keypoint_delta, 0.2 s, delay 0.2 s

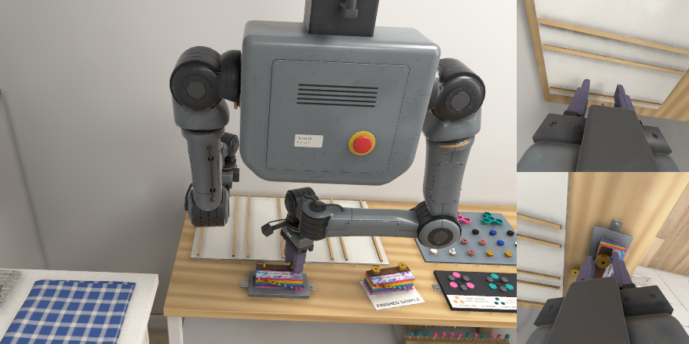R 140 854 960, 0 100 0, 44 0 -90, 35. L -73 843 1250, 0 100 0, 0 0 -100, 47. Base. Camera 1692, 2 51 86, 100 -5 0

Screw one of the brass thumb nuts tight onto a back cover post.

R500500500489500493511500507 L500500500
